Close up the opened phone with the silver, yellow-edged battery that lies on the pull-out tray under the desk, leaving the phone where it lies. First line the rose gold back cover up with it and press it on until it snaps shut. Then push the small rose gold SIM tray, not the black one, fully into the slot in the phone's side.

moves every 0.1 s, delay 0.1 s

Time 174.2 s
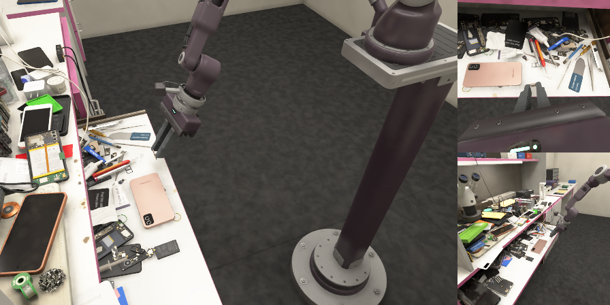C543 R454660419449585485443480580014e508551453

R508494483528474503500
R508495483529473503500
R508496484528472504500
R508498484528472504500
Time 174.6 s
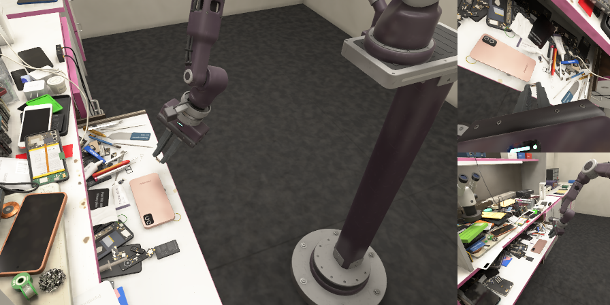C543 R457657412447585500422451538014e501544435

R509499484527473505500
R509499484527472505500
R509500485526472506500
R509501485525472506500
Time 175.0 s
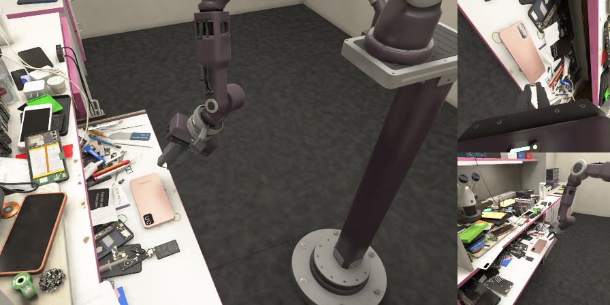C543 R461657406440580507420441490014e499544415

R510502484525471506500
R510503484524471506500
R510504485523470507500
R510505485523469508500
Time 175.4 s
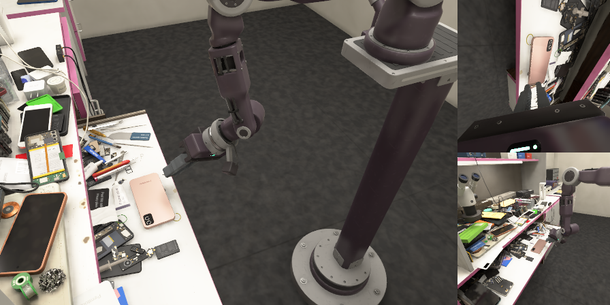C543 R465658399428570506445449434014e500550397

R511506484522469508500
R512507484521469508500
R512509485520468508500
R512510485519468508500
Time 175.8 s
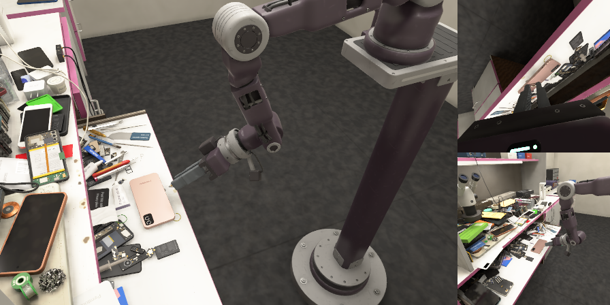C543 R470660392421561491489472405014e505560384

R512509485516470508500
R511509486513473507500
R507509489510479505500
R502509491507484504500
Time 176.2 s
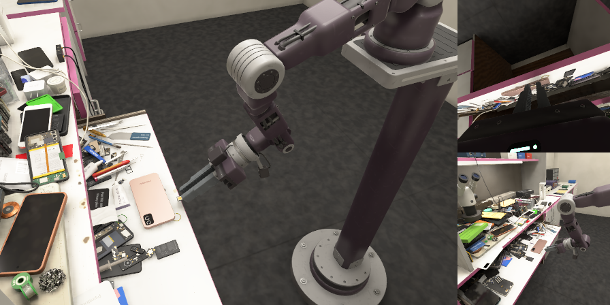C543 R474664386423557471532494405014e511573377

R498508494504491502500
R495505496
R496503498
R498502499
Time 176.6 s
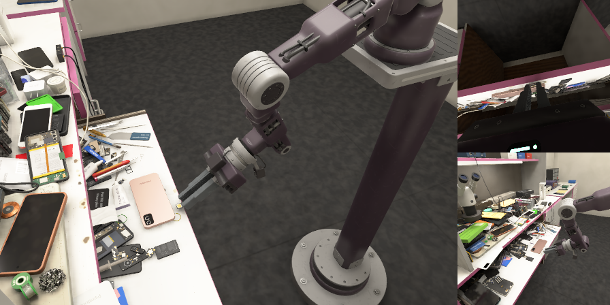C543 R473667384425556465542500409014e513577376

hold
hold
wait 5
R498500499501500499500
R497500499501500498500
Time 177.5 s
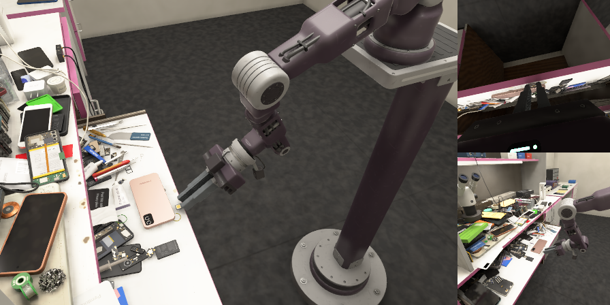C543 R473667384425556465542500409014e513577376

R497500499502500498500
R497500499502500498500
hold
hold
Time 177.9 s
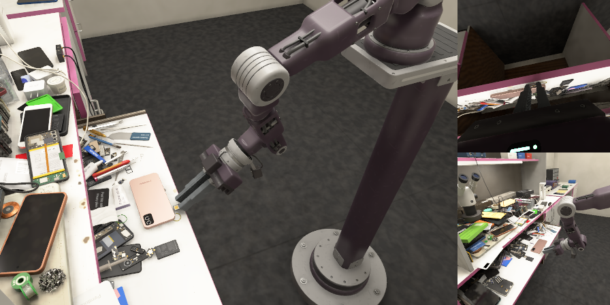C543 R472667383427559466542501409014e513575375

hold
R499500500
R498500499
R497500499
R497500499
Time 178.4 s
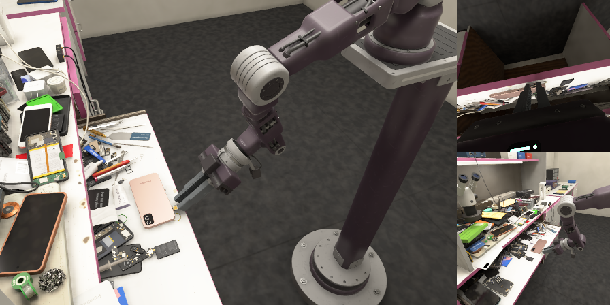C543 R471667383427559466542501409014e513574374

hold
hold
R499500499
hold
hold
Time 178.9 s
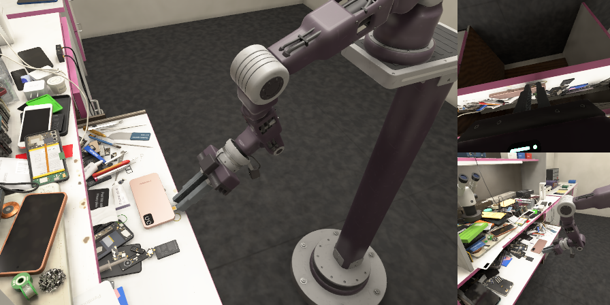C543 R470668383427559467542501409014e513574375

hold
R499500500
R497500499
R495499498
R494500497
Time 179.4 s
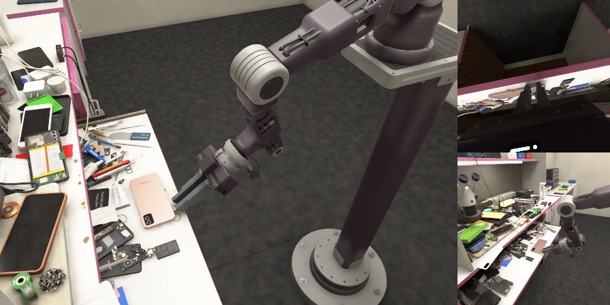C543 R470668382427559466542501409014e513574375

R495500498
R497500499
hold
hold
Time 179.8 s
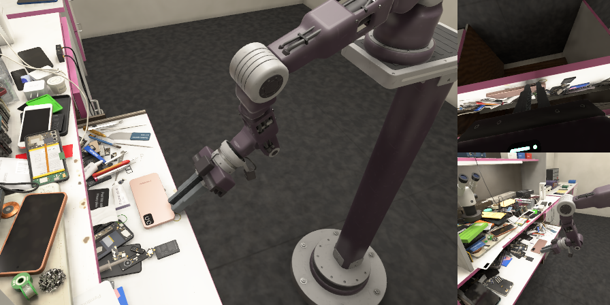C543 R468667381427559466542501409014e512573374

hold
hold
hold
R500500500500500500510
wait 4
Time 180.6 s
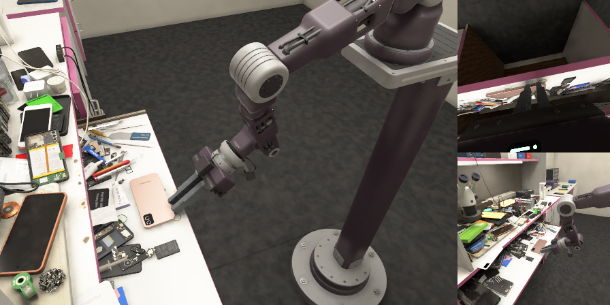C543 R468667381427559467542501409023e512573374

hold
hold
hold
R500497500
R501494500500500499508
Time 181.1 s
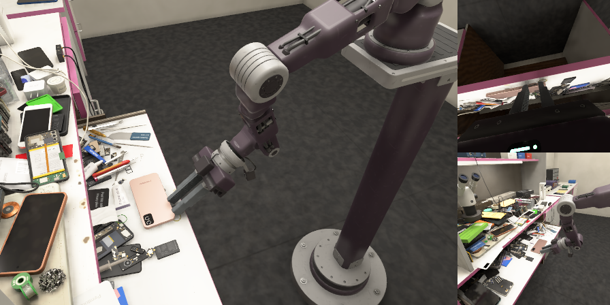C543 R468667381427559467542501409024e512573374

R502488501500502497500e499485493
R502484501500506494518
R498484500500513489500
R495487498500519483529
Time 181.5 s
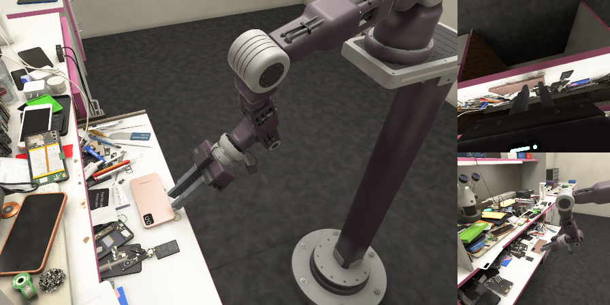C543 R468662382429564471536498407024e512567372

R494490497499524480500
R494491497498528480539
R495494497496530481500
R495496497494531483540
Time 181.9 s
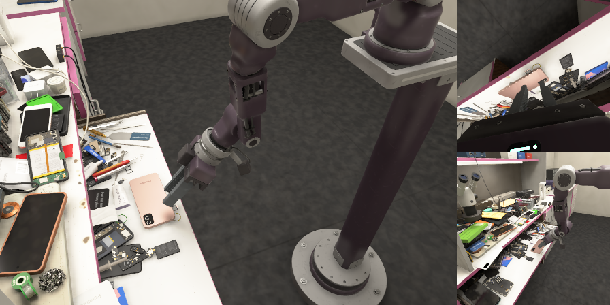C543 R466658381440579490506492400030e512547368

R495498497493531484521
R495500497492532484512
R495503496492531484500
R496505496491530484509
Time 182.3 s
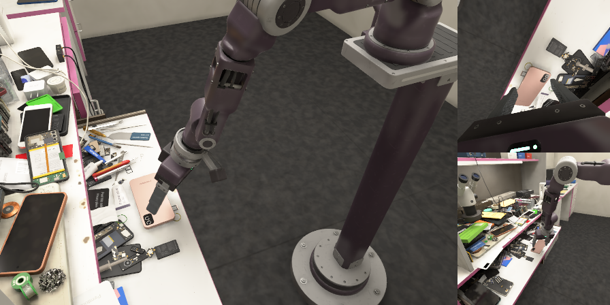C543 R463658380463593506453486413082e514541365

R496506497491530484500
R495508498491529484508
R496510498492525485500
R497511499493521487500
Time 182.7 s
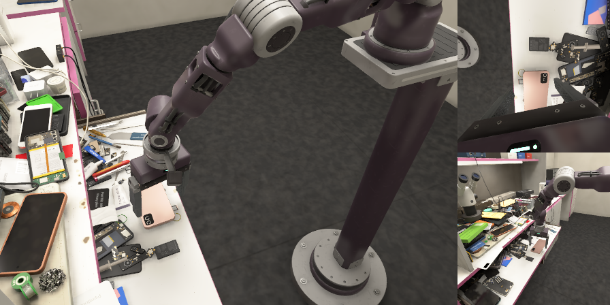C543 R461660378487599505419492442099e513549366

R497511499495514491500
R498510499497507495500
R499508499
R500505500
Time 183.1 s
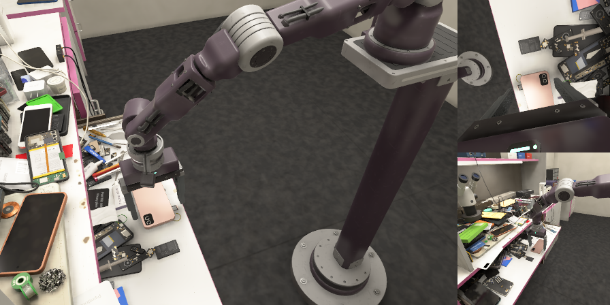C543 R460665378500600501409500458099e509559374

hold
R500500500500500500500
hold
hold
R500504500
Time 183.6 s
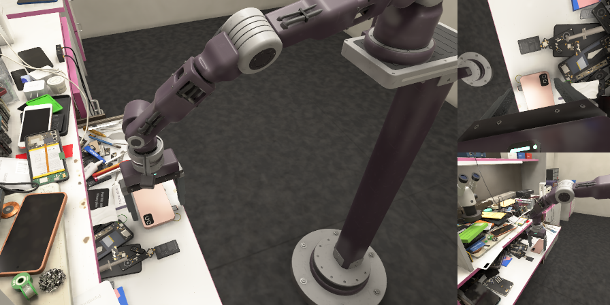C543 R460665378500600500409500458099e509560375

R500507500
R500509500
R500510500
R500508500
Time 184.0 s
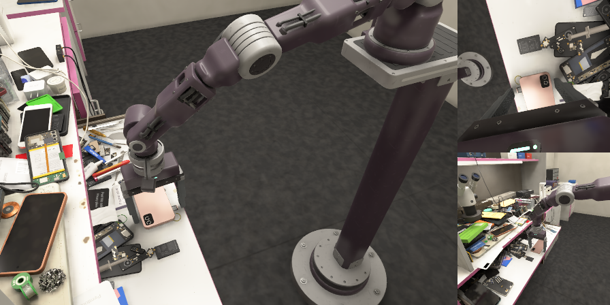C543 R460668378500600500409500458099e509563376

R500504500499500500491
R498501499
R497500499500500500483
R497500499
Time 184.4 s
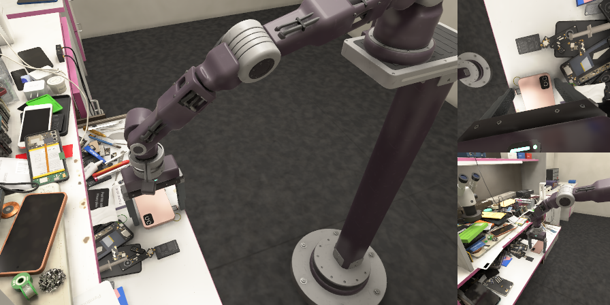C543 R460670378500600500409500458094e509565377

R496500499
hold
hold
hold
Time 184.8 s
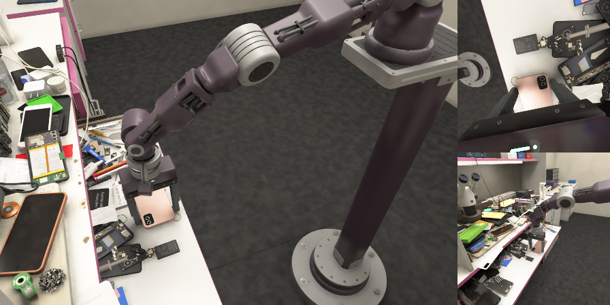C543 R459670377500600500409500458082e509567378

R500500499500500500478
hold
hold
hold
hold
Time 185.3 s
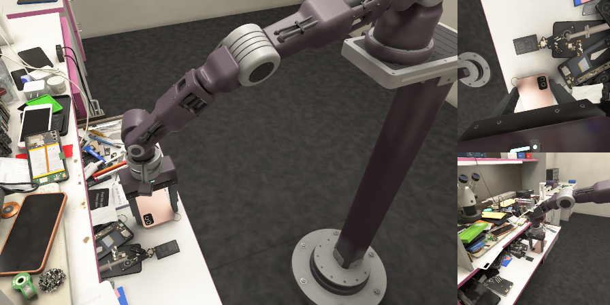C543 R459670377500600500409500458074e509567378

hold
hold
hold
R500500500500500500516
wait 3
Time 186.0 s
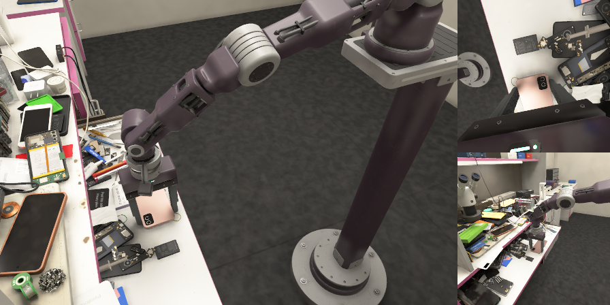C543 R459670377500600500409500458074e509567378

hold
hold
R500498500
R500494500
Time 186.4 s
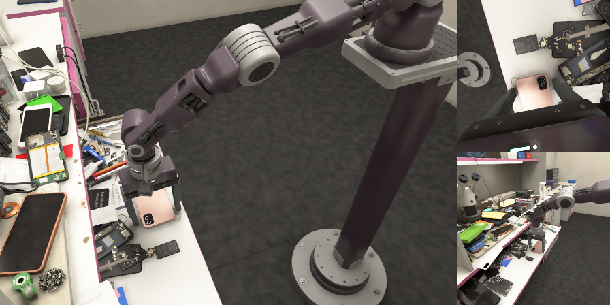C543 R459670377500600500409500458090e509567378

R501485501499500501505
R504474502499500503500
R509467503497501508500
R516468506494501512500
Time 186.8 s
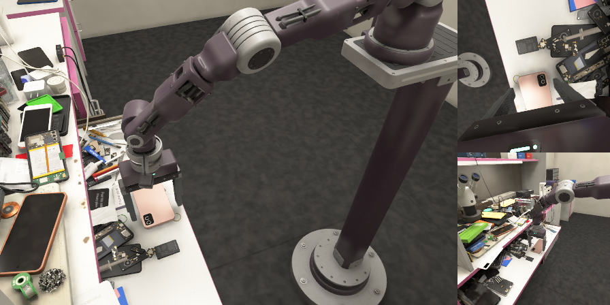C543 R460664378498600499409498458095e508558375

R521470508494500515504
R523473510494500515500
R522476510495500513500
R518480508496500510500
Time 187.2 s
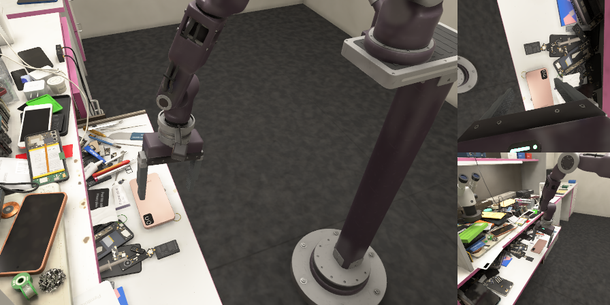C543 R467651381477597490412475460099e507531381

R511486504497500507500
R505492502498500504500
R502497501
hold
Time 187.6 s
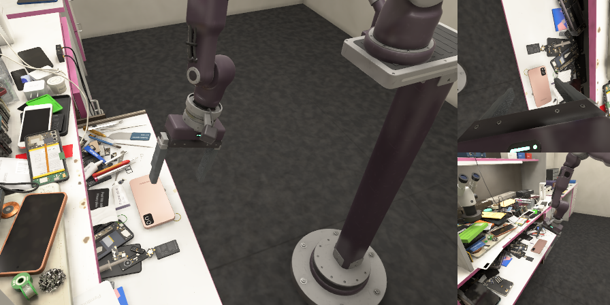C543 R472645383465593486416463461099e503523404

hold
hold
hold
hold
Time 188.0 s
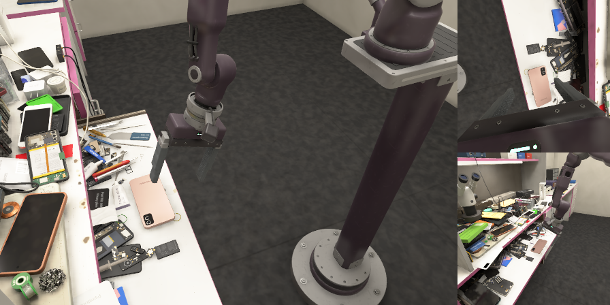C543 R473644383465593486416463461099e503523404

hold
hold
hold
hold
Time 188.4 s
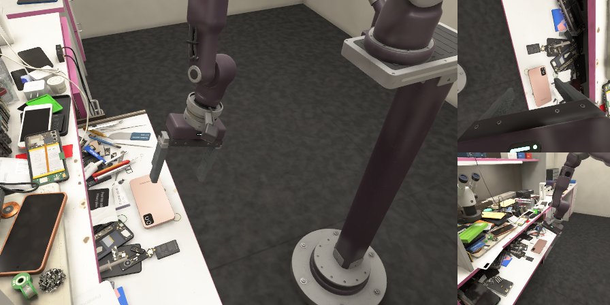C543 R473644383465593486416463461099e503523404

done
